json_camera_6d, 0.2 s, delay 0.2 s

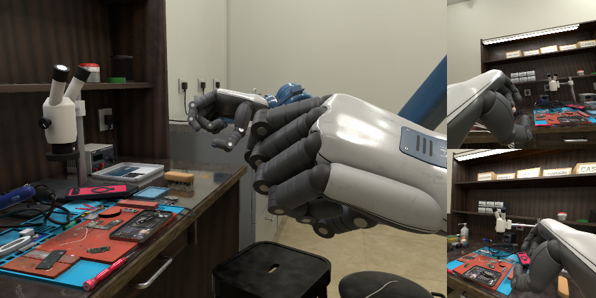R -53 -28 905, -59 73 -34, -80 -59 13, 25, tips 23 31 157, 24 92 157, 9 62 105, -14 57 94, -30 55 85. L 53 44 407, -60 40 69, 70 69 21, 25, tips 23 -31 157, 24 -92 157, 9 -61 106, -14 -57 94, -30 -55 85. Camera 307, 0 -98 -18
{"right": {"position": [-0.053, -0.028, 0.905], "rotation": [0.107, -0.350, -0.931, -0.799, -0.587, 0.129], "gripper": 0.025, "thumb": [0.023, 0.031, 0.157], "index": [0.024, 0.092, 0.157], "middle": [0.009, 0.062, 0.105], "ring": [-0.014, 0.057, 0.094], "little": [-0.030, 0.055, 0.085]}, "left": {"position": [0.053, 0.044, 0.407], "rotation": [0.394, -0.607, 0.690, 0.696, 0.687, 0.207], "gripper": 0.025, "thumb": [0.023, -0.031, 0.157], "index": [0.024, -0.092, 0.157], "middle": [0.009, -0.061, 0.106], "ring": [-0.014, -0.057, 0.094], "little": [-0.030, -0.055, 0.085]}}

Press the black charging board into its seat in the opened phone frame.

{"right": {"position": [-0.084, 0.001, 0.840], "rotation": [0.148, -0.130, -0.980, -0.859, -0.508, -0.062], "gripper": 0.007, "thumb": [0.024, 0.045, 0.155], "index": [0.025, 0.082, 0.157], "middle": [0.009, 0.062, 0.106], "ring": [-0.015, 0.057, 0.094], "little": [-0.030, 0.055, 0.085]}, "left": {"position": [0.032, 0.061, 0.411], "rotation": [0.445, -0.336, 0.830, 0.598, 0.802, 0.004], "gripper": 0.008, "thumb": [0.024, -0.045, 0.155], "index": [0.026, -0.085, 0.157], "middle": [0.009, -0.062, 0.106], "ring": [-0.015, -0.058, 0.094], "little": [-0.030, -0.055, 0.085]}}
